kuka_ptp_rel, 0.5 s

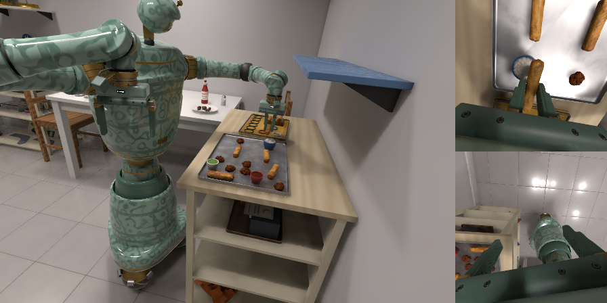R joints 133 78 -98 131 -116 128 -116, 363 -326 220, 0 0 -100, -82 -58 0, 110. L joints 100 51 -87 96 -128 111 -66, 541 283 100, 0 0 -100, -97 -25 0, 20. Torso joints 235. Base. Camera 852 -699 460, -42 80 -44, 86 50 8

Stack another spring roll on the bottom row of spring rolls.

L: PTP_REL {A1 0.80, A2 16.36, A3 -1.51, A4 1.21, A5 1.80, A6 -1.78, A7 -14.78}
L: GRIP(19.0)
